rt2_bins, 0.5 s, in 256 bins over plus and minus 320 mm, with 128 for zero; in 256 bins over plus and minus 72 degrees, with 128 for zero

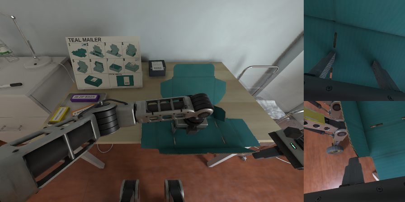R 237 -404 770, 0 52 -85, 100 -1 0, 0. L 348 -147 756, 11 0 -99, -2 -100 0, 84. Base. Head 0 48. Camera 117 1 1215, 67 0 -74, 0 -100 0

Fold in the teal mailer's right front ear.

0 153 146 134 90 129 130 255 128 128 128 128 128 128 61 128 128 128 128 128
